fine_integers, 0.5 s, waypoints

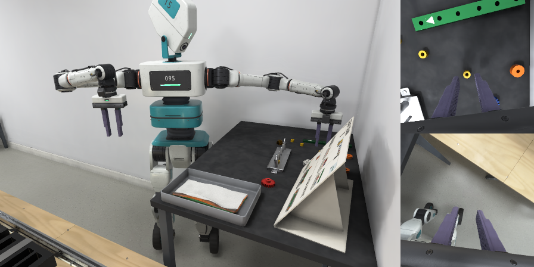R 382 -204 183, 0 -1 -100, 4 -100 1, 40. L 149 746 50, 0 0 -100, 36 93 0, 34. Base. Camera 1315 287 538, -93 -12 -35, -11 99 -3
38222,-20406,18263,31340,607,54,3952,14868,74581,5048,5750,30879,21,3369,0,0,0

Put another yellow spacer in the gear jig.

38225,-20392,18268,31339,609,54,3952,14671,74555,1559,5740,30883,30,3369,0,1,-1
